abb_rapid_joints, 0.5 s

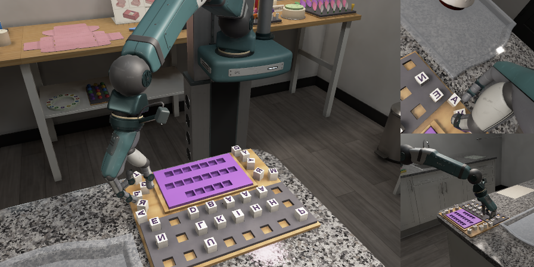R joints 42 55 60 47 35, 600 -436 80, 7 40 -91, 30 -88 -36, 14, tips 15 26 124, 15 67 126, 6 43 74. Torso joints 682. Base. Camera 1143 -484 561, -80 26 -54, 31 95 0
MoveAbsJ [41.5,54.5,60.0,47.0,35.5], vmax, fine, tool0;
g_MoveTo 14.2;
Set_thumb [15.4,26.2,123.9];
Set_index [15.5,67.3,125.5];
Set_middle [6.4,43.5,74.0];
Set_torso [681.6];
Set_base [0.0,0.0,0.0];

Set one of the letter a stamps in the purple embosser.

MoveAbsJ [41.4,59.2,54.2,47.7,40.6], vmax, fine, tool0;
g_MoveTo 14.3;
Set_thumb [15.2,26.6,124.0];
Set_index [15.4,67.6,125.6];
Set_middle [6.3,43.4,74.1];
